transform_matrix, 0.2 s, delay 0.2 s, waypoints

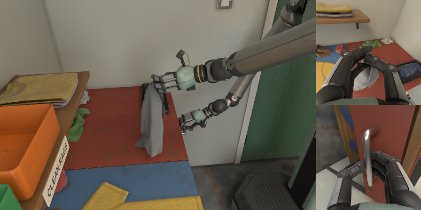R 606 -206 710, 85 -1 -52, 52 0 85, 0, tips 0 -7 142, 23 4 143, 0 6 144, -23 5 144. L 751 46 1125, 89 -33 -30, -34 -94 0, 0, tips 0 3 142, 23 1 143, 0 -14 148, -23 1 143. Base. Camera 797 797 1511, -5 -84 -54, -100 8 -3
right matrix: 0.004 0.521 0.853 0.606 1.000 0.003 -0.007 -0.206 -0.007 0.853 -0.521 0.710; gripper: 0.000; thumb: 0.000 -0.007 0.142; index: 0.023 0.004 0.143; middle: 0.000 0.006 0.144; ring: -0.023 0.005 0.144
left matrix: 0.284 -0.345 0.895 0.751 -0.101 -0.939 -0.330 0.046 0.954 0.004 -0.301 1.125; gripper: 0.000; thumb: 0.000 0.003 0.142; index: 0.023 0.001 0.143; middle: 0.000 -0.014 0.148; ring: -0.023 0.001 0.143
base: 0.000 0.000 0.000

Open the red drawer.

right matrix: 0.005 0.527 0.850 0.596 1.000 0.004 -0.009 -0.207 -0.008 0.850 -0.527 0.712; thumb: 0.000 0.014 0.130; index: 0.023 -0.001 0.141; middle: 0.000 -0.002 0.141; ring: -0.023 -0.001 0.142
left matrix: 0.288 -0.338 0.896 0.751 -0.101 -0.941 -0.323 0.047 0.952 0.003 -0.305 1.125; thumb: 0.000 -0.006 0.137; middle: 0.000 0.001 0.143
